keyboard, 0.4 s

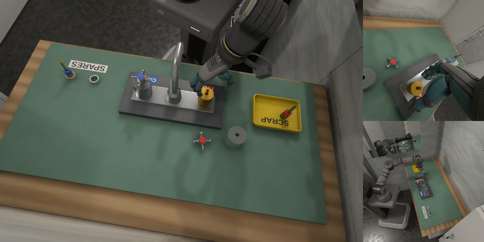R 110 467 291, 30 95 3, -95 30 -12, 66, tips 11 0 104, 20 78 105, 5 79 105. Base. Camera 616, 5 92 39, 100 -5 0

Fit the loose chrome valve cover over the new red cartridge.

> d43 f33 s59 k7 q43 j8 x1 thumb 1 0 0
